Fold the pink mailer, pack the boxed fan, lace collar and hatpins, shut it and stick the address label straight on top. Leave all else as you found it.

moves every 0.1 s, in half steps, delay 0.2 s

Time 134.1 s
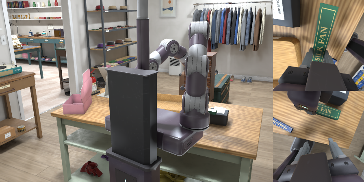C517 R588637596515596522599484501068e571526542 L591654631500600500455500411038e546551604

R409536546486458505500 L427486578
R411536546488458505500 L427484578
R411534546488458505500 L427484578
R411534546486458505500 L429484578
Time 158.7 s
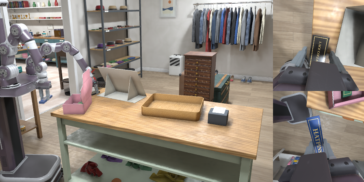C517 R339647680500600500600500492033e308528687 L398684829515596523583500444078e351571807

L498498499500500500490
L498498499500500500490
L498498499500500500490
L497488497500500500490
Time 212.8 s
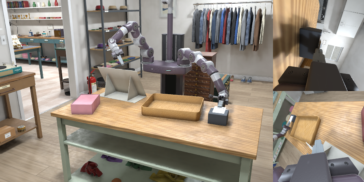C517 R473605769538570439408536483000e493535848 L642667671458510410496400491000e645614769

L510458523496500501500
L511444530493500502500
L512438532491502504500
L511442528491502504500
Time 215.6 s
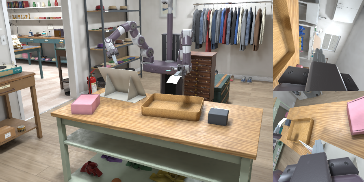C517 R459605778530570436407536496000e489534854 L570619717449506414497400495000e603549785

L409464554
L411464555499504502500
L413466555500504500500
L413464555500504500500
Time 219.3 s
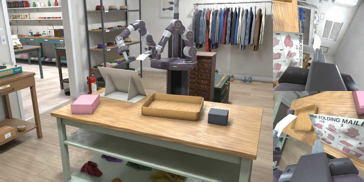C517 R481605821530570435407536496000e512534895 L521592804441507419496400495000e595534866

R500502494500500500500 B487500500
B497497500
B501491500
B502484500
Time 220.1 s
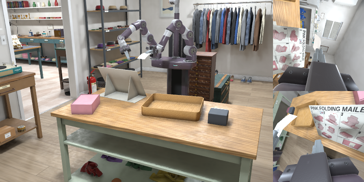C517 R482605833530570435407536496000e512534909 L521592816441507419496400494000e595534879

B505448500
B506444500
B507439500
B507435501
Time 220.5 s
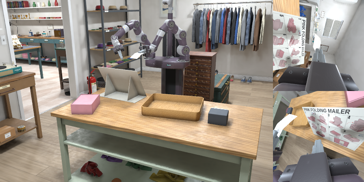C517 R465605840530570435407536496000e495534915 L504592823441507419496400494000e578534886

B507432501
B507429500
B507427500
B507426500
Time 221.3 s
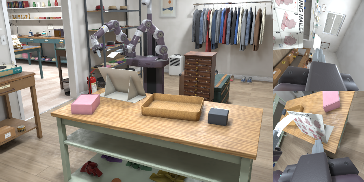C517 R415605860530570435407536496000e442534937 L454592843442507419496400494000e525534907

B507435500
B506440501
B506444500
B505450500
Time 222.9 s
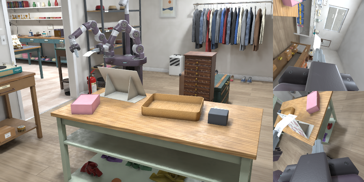C517 R356605882532570436407536493000e383534959 L396592866444507418496400494000e468534931

B502467542
B503462549
B503458555
B504454559
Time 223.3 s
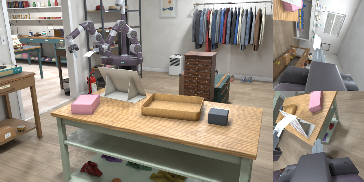C517 R355605875538570440408536484000e376534954 L396592864452507413497400494000e462534935

B505449564
B505445569
B505443574
B506440578
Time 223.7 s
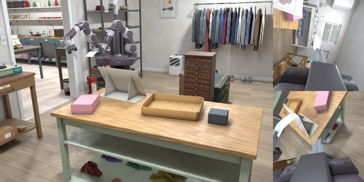C517 R357605864547570447412536469000e363534945 L399592860468507406498400493000e452534941

B507436582
B507434584
B508433586
B508432587
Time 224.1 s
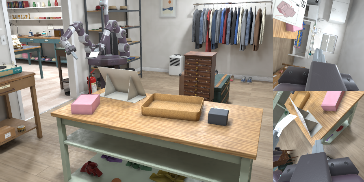C517 R362605850558570459421536450000e350534930 L404592855489507401499400493000e437534946

B508432587
L504498501 B507431588
B507432587
B508432588
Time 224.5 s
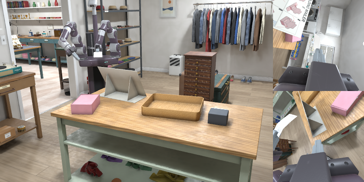C517 R370605836567570475436536432000e340534911 L411592851515507401501400493000e420534948

B508433587
B507436583
B506437581
B506439578
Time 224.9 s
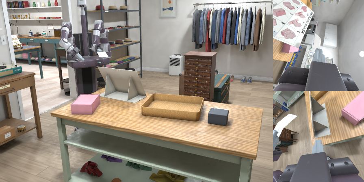C517 R383605824571570492455536418000e334534889 L418592849539507408502400493000e403534945

B506442573
B506445569
B505450564
B504453561
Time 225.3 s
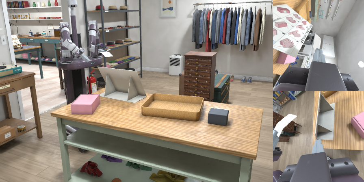C517 R396605817571570509475536410000e334534869 L425592849559507419504400494000e388534939

B503459554
B503463547
B502467541
B502472535
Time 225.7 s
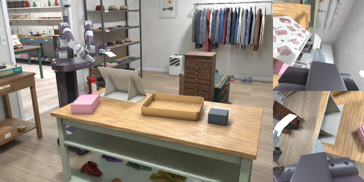C517 R408605813568570521491536407000e338534854 L430592849572507431505400495000e378534932

B501478529
B501483522
B500489514
B500494507
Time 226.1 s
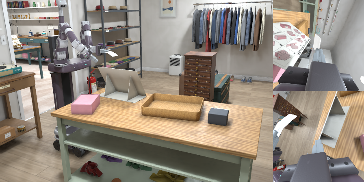C517 R415605811566570528501536407000e341534845 L433592850579507439505400495000e373534927

B500497502
B500494500
B500488500
B500481500
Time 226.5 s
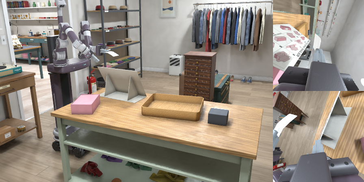C517 R417605811565570530504536407000e341534842 L434592851580507441506400496000e371534926

B500474500
B500469500
B500463500
B500458500
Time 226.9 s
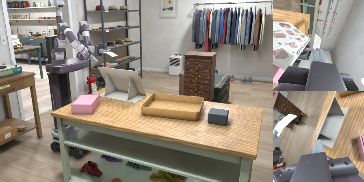C517 R413605805565570530504536407000e338534836 L431592845580507441506400496000e368534919

B500452500
B500448500
B500443500
B500438500
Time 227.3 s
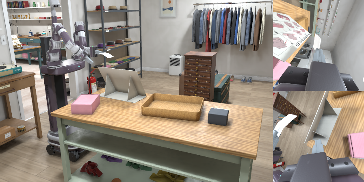C517 R405605790565570530504536407000e330534821 L422592830580507441506400496000e360534904

B500436500
B500432500
B500430500
B500428500
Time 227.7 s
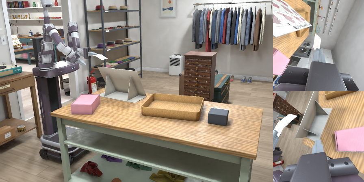C517 R393605768565570530504536407000e318534799 L410592807580507441506400496000e348534882

B500426500
B500426500
B500424500
B500426500
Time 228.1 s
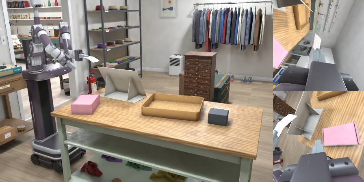C517 R379605742565570530504536407000e304534773 L396592781580507441506400496000e334534856

B500425501
B500427500
B500429500
B500431500
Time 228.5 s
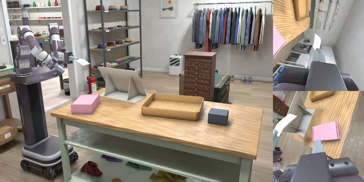C517 R365605714565570530504536407000e289534745 L382592753581507441506400496000e319534828

B500435500
B500437500
B500441500
B500445500
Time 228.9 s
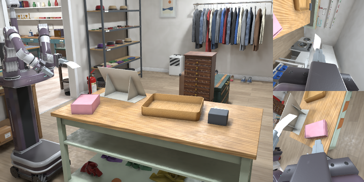C517 R351605688565570530504536407000e276534719 L368592728581507441506400496000e306534803

B500450500
B500455501
B500460501
B500464500
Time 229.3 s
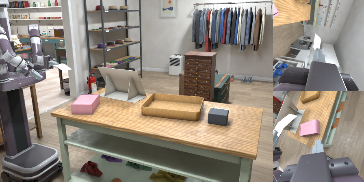C517 R340605668565570530504536407000e265534699 L357592707581507441506400496000e295534782

B500470500
B500477500
B500483500
B500490500
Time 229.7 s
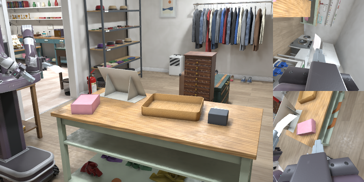C517 R333605654565570530504536407000e258534686 L350592694581507441506400496000e288534769

hold
hold
hold
hold
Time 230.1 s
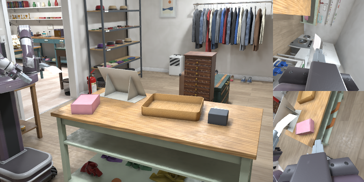C517 R331605650565570530504536407000e255534681 L348592690581507441506400496000e285534765

hold
hold
hold
hold
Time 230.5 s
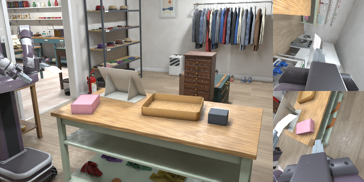C517 R331605650565570530504536407000e255534681 L348592690581507441506400496000e285534765

B500500501
B503498508
B508495520
B513491535
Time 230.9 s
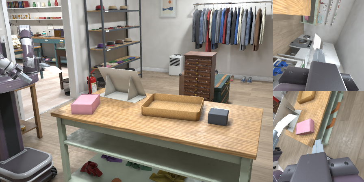C517 R331605651565570530504536407000e255534681 L348592690581507441506400496000e285534765

B518488549
B523485561
B526484569
B528483575
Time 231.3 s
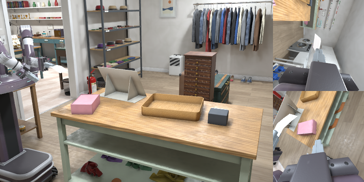C517 R344605655562570536513536408000e266534678 L357592696586507449506400496000e288534764

B528482576
B528482574
B526484569
B523486561
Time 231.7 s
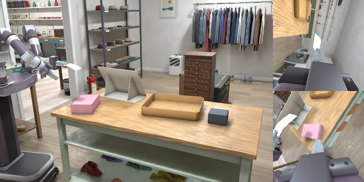C517 R372605669553570548532536412000e291534675 L377592711594507468507400498000e295534764

B518488550
B514491537
B508495522
hold
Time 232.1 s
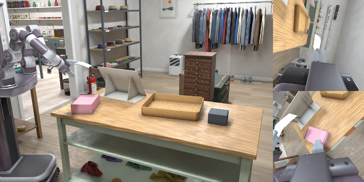C517 R394605685543570556547536419000e312534677 L391592728599507485507400499000e300534765

hold
hold
hold
hold
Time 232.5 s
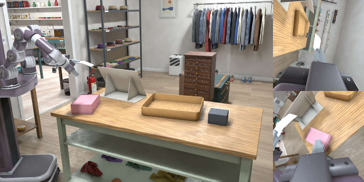C517 R398605689541570558550536421000e317534678 L393592732599507489507400499000e301534766

hold
hold
hold
L497540503
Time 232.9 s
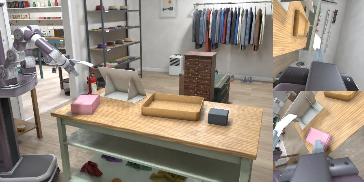C517 R398605689541570558550536421000e317534678 L393592732599507489507400499000e302534765

L497582503
L497606503
R500504506 L497604503
R505530526 L495602505
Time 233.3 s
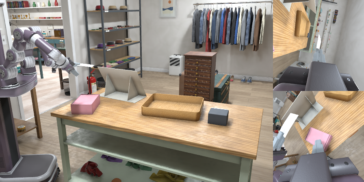C517 R397605689541570558550536421000e317534678 L393600732599507489507400499000e305538762

R514560549 L494602507
R518578563 L495604505
R518580565 L497602505
R518582563 L495602503
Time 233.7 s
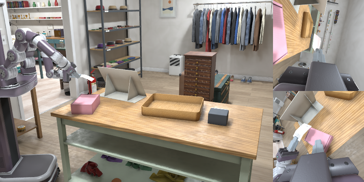C517 R399609692541570558550536421000e320536679 L392619732599507489507400499000e315553754

R516580562 L493602504500502500500
R516580562 L486600505
R518580563498502499500 L482594504
R518580563 L482572504501500504500
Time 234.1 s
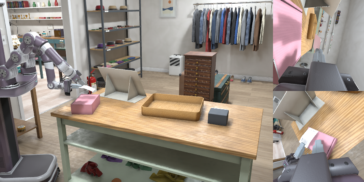C517 R404629706541570558550536421000e330543684 L392643733599507489507400499000e323572749

R518580563 L485550502500500508500
R515574560 L487536503502500517500
R512570555501502498500 L485530502502502523500
R506562547 L489518501502502517500
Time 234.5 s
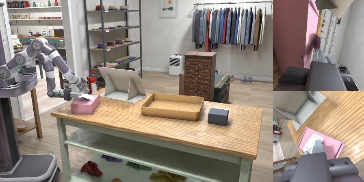C517 R409646719541571558550536421000e339554690 L389660733599509489509400499000e324586746

R502550538
R500536523
R499524510
R499512502
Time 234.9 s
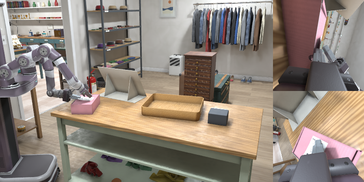C517 R411659729541570558549536421000e345564696 L387664734597520488520402498000e324584746

hold
L498500501499500502500
hold
hold
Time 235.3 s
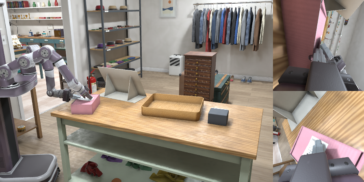C517 R411662730542570558549536421000e346566696 L387664733597520488520402498000e324584746

R498504501 L498492501500500500512
L493486502
L476488504499500502500
L461496506499500504500
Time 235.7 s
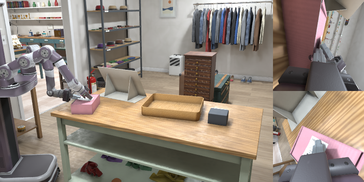C517 R411662730542570558549536421000e346566696 L387664733597521488521402497002e324583746

L464500505499500504500
L472504505
L483508502501500502500
R495504503 L491514502
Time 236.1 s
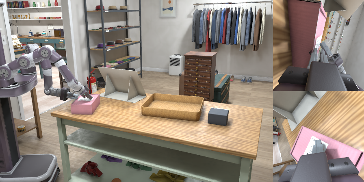C517 R411662730542570558549536421000e346566696 L381662734597523488523403498012e321580745

R481504503
R463506507
R450506507
R446506508
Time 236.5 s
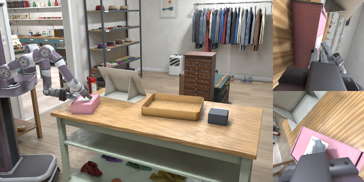C517 R410661730543570558549536421000e346565696 L380663734597523488523403498010e320581744

R447506506
R450506507 L498512501501500504500
R451506505
R448506507
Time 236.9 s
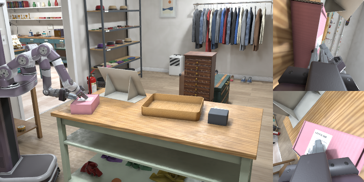C517 R401662731543570558549536421000e344561697 L379663734597522488522403498010e320581744

R448506507
R451498503
R470464490
R491428471499498502540 L497508503
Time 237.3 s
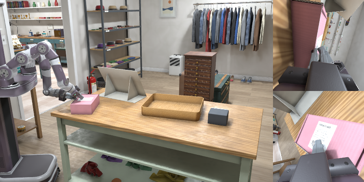C517 R392662732543569558549535421000e342558698 L379663734597522489522403498010e320582744

R497420443499500502540 L495490505
R492432423500500500540 L497470512501500504540
R488440414500498500539 L507450537499500502540
R487442410 L515446566500500500540
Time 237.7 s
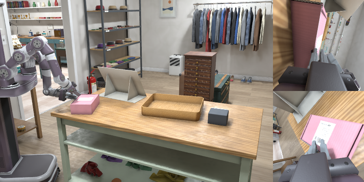C517 R388651726542570557549536420031e335548694 L379663735596524488523403497012e320580744

R487444410 L523448585501500498525
R487446410 L526450588
R488446408e476486475 L526450588e526452580
R488450414 L521454582
